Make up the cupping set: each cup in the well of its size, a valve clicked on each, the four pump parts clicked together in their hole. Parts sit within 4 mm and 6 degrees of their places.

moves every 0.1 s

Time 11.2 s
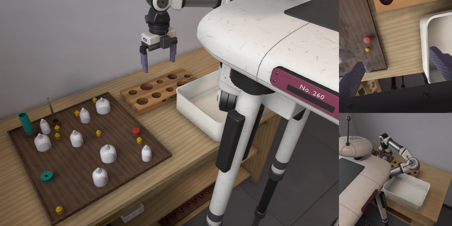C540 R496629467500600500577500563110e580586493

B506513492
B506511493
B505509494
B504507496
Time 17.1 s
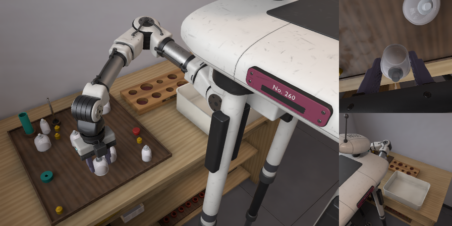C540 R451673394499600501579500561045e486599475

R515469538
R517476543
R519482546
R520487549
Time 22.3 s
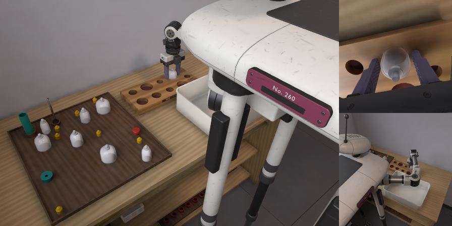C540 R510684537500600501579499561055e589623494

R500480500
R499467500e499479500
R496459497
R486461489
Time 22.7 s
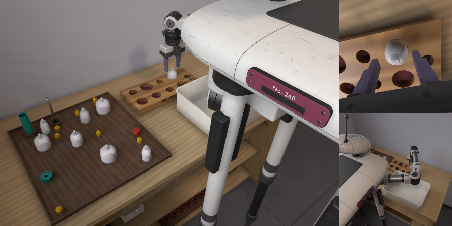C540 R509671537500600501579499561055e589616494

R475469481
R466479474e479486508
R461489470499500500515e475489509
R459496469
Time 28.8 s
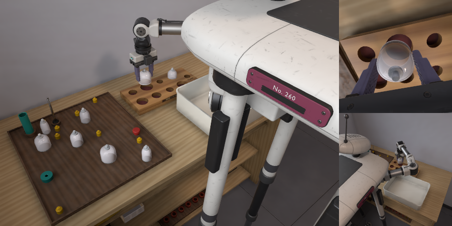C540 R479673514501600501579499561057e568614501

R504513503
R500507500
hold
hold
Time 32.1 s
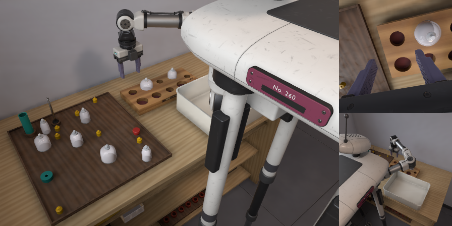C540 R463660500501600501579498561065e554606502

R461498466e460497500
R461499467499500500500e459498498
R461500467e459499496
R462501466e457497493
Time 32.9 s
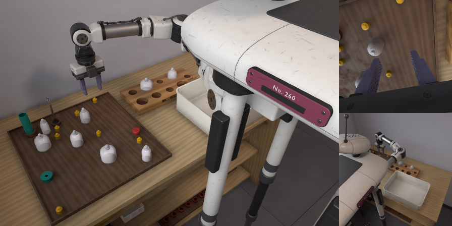C540 R429662471501600501579499561050e517606497

R469518474
R478523481
R487523489
R495518496
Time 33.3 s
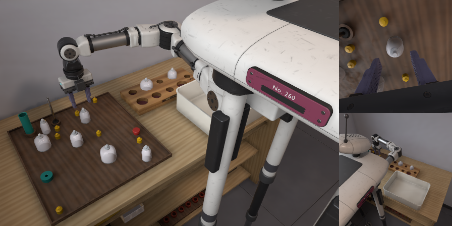C540 R420671464501600501579499561050e506610492

R499511499
hold
hold
hold
R500508500
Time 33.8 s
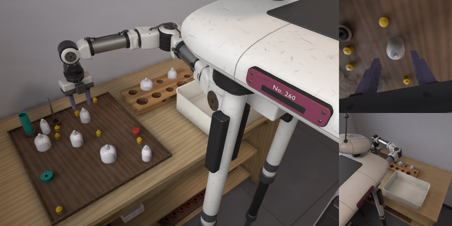C540 R420673464501600501579499561050e505612492

R500517500e501506501
R500523500e501507501
R501525500
R500521500
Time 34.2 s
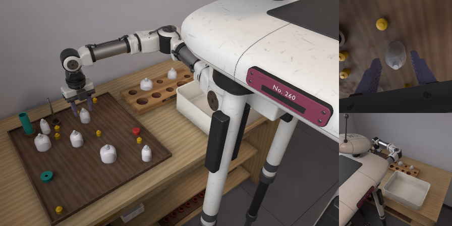C540 R421682464501600501579499561050e505616493

R500515500
R500509500
R500505500
hold
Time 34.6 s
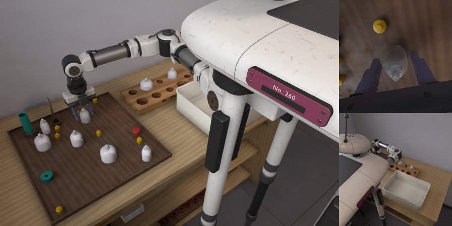C540 R420687464501600501579499561050e505618493

hold
R500500500500500500476
hold
hold
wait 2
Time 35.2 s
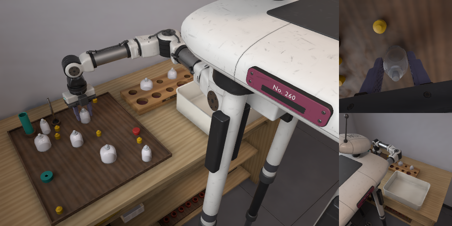C540 R420687464501600501579499561037e505618493

hold
hold
hold
R502491502
R506482505
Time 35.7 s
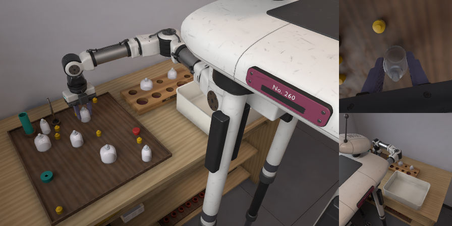C540 R421684464501600501579499561036e505618493

R516477514e520487509
R526478523e531485513
R533482530e539489515
R536486533e542491514
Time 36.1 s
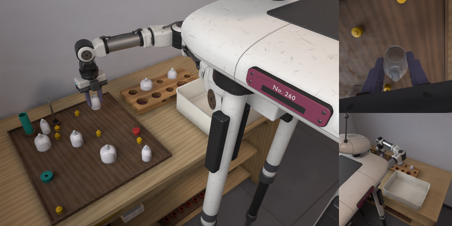C540 R433676475500600501579499561036e517613498

R537489534e543493512
R538490534e543496510
R538491535e541496507
R537491535e542496505
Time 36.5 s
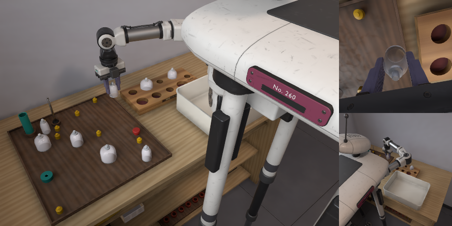C540 R449671490500600501579499561036e536610502

R537494534e541498503
R536498532e538498501
R529507527
R521514519
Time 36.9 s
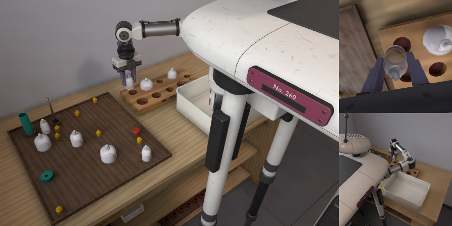C540 R463672503501600500579499561036e552610503

R511516510
R504513504
R500507500
hold
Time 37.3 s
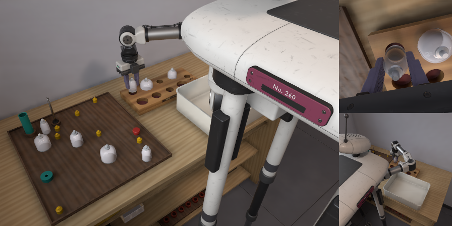C540 R465677504501600500579499561036e555613503

hold
R500500500
R500501500
R499504500
R499507500
R499508501
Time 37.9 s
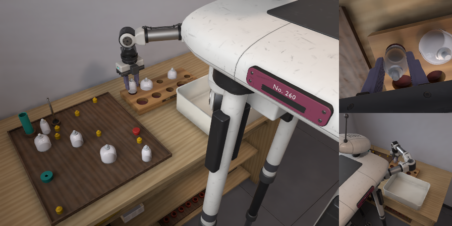C540 R465678504501600500579499561036e555614503

R500508500
R500510500
R500511500e501501500
R500509500e500501500
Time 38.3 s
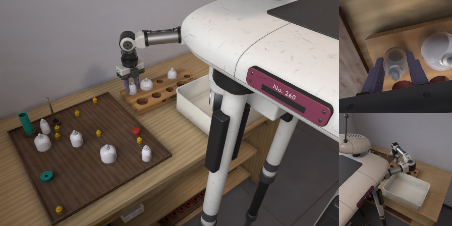C540 R465683504501600500579499561036e554616503

R500506500
R500503500
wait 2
R500501500500500500510
hold
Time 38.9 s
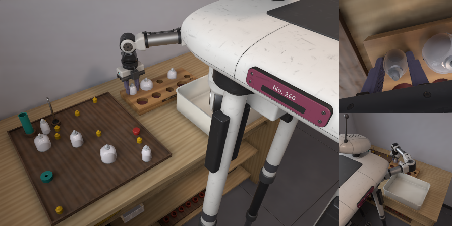C540 R465684504501600501579499561036e554617503

hold
hold
hold
hold
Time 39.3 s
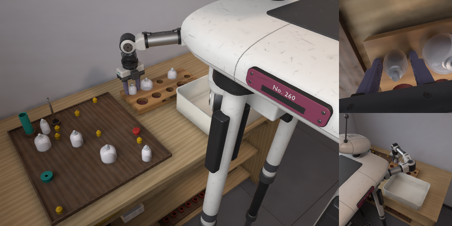C540 R465684504501600501579499561046e554617504

R500494500
R500484500
R501471498
R501458496499498499500e500479498
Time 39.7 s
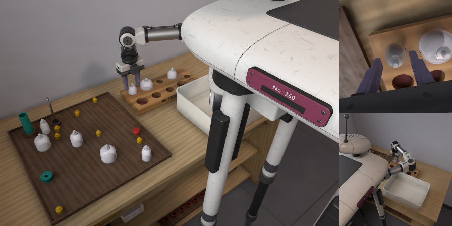C540 R465675504501600501579499561046e555614503

R503456485497497498500e500475497
R507465468496495497500
R511478455496494496500
R513488449496494496500
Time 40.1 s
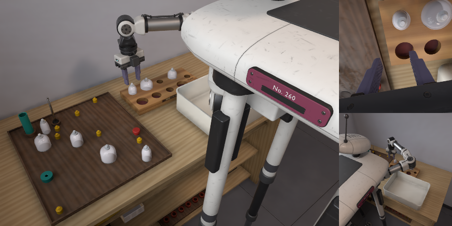C540 R468661489505600496574499567046e555606502

R513495446496494496500e496494499
R513500445495494496500e494494499
R513502444495494496500
R513503444495493495500
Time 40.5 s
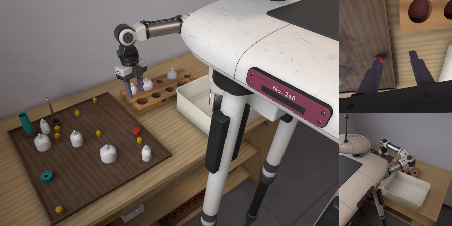C540 R474661465511599491567499574046e553604502

R513503444495493495500
R513503444496494495500
R513503445496494496500e474497498
R512503445496494496500
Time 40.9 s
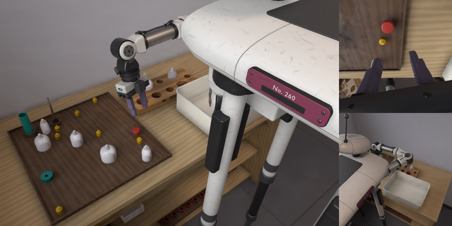C540 R480662441519597487560499580046e543604502

R512503445496494495500
R513505445496494495500
R512510450496495495500
R509516459496495496500
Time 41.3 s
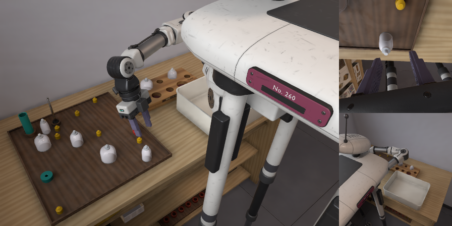C540 R485665419527595484553499585046e527604499

R505519473497496497500e474508494
R503518487
R501512496499499499500
hold
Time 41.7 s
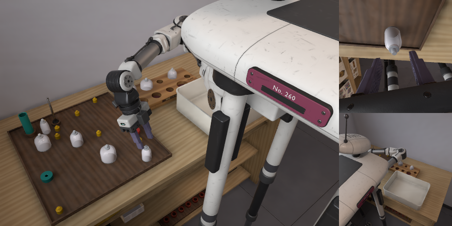C540 R486672414530594483550500587046e519608498

hold
hold
R501508500
R501518500
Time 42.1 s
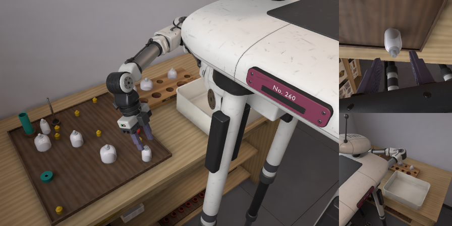C540 R486674414530594483550500587046e519609498

R500524499
R500525499
R500521500
R500514501
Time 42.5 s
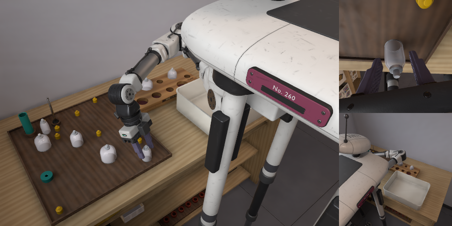C540 R486684414531594483549500587046e518614498

R500508500
R499505500
hold
hold
R501500500500500500476
